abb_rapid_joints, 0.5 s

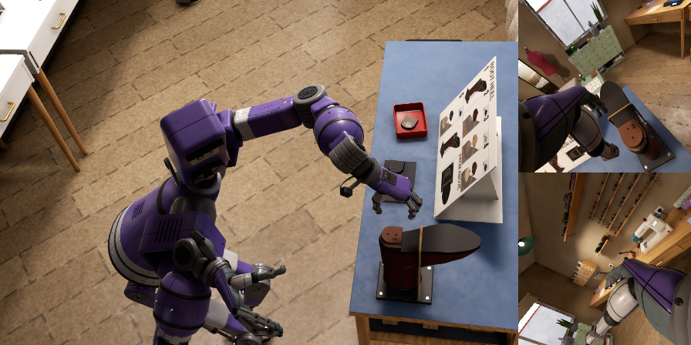R joints 43 85 54 138 46 -102 145, 379 -430 553, 100 0 7, 1 -99 -11, 96, tips 15 -12 123, 21 106 124, 4 106 125, -13 107 122. L joints 137 10 -76 78 67 -92 61, 595 -54 312, 0 1 -100, -100 8 0, 63, tips 15 -7 124, 24 -86 126, 6 -86 125, -10 -40 66. Torso joints 343. Base. Camera 627 -1033 1711, -22 60 -77, 98 13 -17
T_ROB_R: MoveAbsJ [43.1,85.4,54.2,138.4,45.9,-102.2,145.1], vmax, fine, tool0;
T_ROB_R: g_MoveTo 96.0;
T_ROB_R: Set_thumb [14.9,-12.0,123.1];
T_ROB_R: Set_index [21.1,105.6,124.2];
T_ROB_R: Set_middle [3.9,106.3,125.3];
T_ROB_R: Set_ring [-12.6,106.7,121.6];
T_ROB_L: MoveAbsJ [136.6,9.8,-76.2,78.3,67.3,-92.3,61.3], vmax, fine, tool0;
T_ROB_L: g_MoveTo 63.2;
T_ROB_L: Set_thumb [14.9,-7.5,124.4];
T_ROB_L: Set_index [23.9,-85.8,125.5];
T_ROB_L: Set_middle [6.5,-85.6,124.9];
T_ROB_L: Set_ring [-9.8,-40.3,66.1];
Set_torso [343.1];
Set_base [0.0,0.0,0.0];

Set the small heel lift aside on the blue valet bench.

T_ROB_R: MoveAbsJ [43.1,85.3,54.3,138.4,45.9,-102.2,145.0], vmax, fine, tool0;
T_ROB_L: MoveAbsJ [135.7,8.6,-76.5,79.0,66.6,-92.2,63.3], vmax, fine, tool0;
T_ROB_L: g_MoveTo 63.0;
T_ROB_L: Set_thumb [15.1,-7.4,124.4];
T_ROB_L: Set_index [23.8,-86.0,125.5];
T_ROB_L: Set_middle [6.4,-85.7,125.0];
T_ROB_L: Set_ring [-9.8,-40.2,66.2];
Set_base [0.1,0.1,0.0];
